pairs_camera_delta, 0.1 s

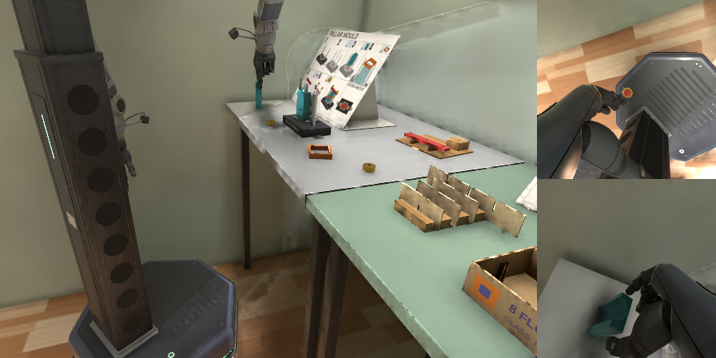R -32 -347 1228, -1 90 43, -6 -43 90, 44, tips 15 7 124, 15 87 125, 6 44 74, -10 40 66, -21 39 59. L -438 9 1055, 41 88 -23, 54 -44 -71, 96, tips 15 12 123, 21 -106 124, 4 -106 125, -13 -107 122, -28 -104 102. Base. Camera 1109, 1 -90 -43

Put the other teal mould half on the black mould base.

R: position x=+0 y=+0 z=+0 grip=-4 thumb thumb_x=+0 thumb_y=+5 thumb_z=+0 index index_x=+0 index_y=-4 index_z=+0 middle middle_x=+0 middle_y=+0 middle_z=+0 ring ring_x=+0 ring_y=+0 ring_z=+0 little little_x=+0 little_y=+0 little_z=+0 | L: position x=+0 y=+0 z=+0 rotation rx=+0.0 ry=+0.0 rz=+0.0
